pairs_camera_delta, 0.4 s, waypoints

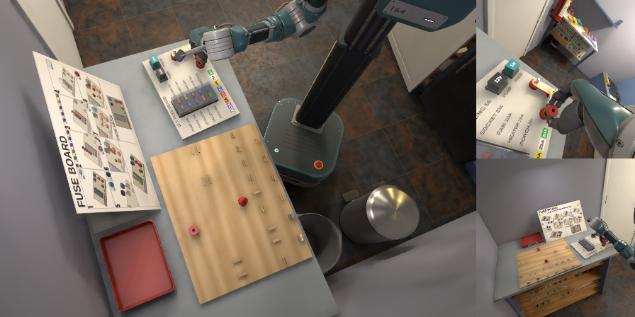R -120 -323 1126, -8 29 95, -39 -89 24, 23, tips 14 25 124, 24 63 126, 6 65 126, -10 43 56, -22 42 51. Base. Camera 1045, 8 -31 -95

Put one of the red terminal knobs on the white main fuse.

position x=+1 y=-2 z=+0 rotation rx=+3.4 ry=-13.2 rz=-41.9 grip=+16 thumb thumb_x=+1 thumb_y=-7 thumb_z=+0 index index_x=-1 index_y=+11 index_z=+0 middle middle_x=+0 middle_y=+10 middle_z=-1 ring ring_x=+0 ring_y=+0 ring_z=+3 little little_x=+0 little_y=-2 little_z=+4 | base forward=+1 left=+0 turn_left=+0.0
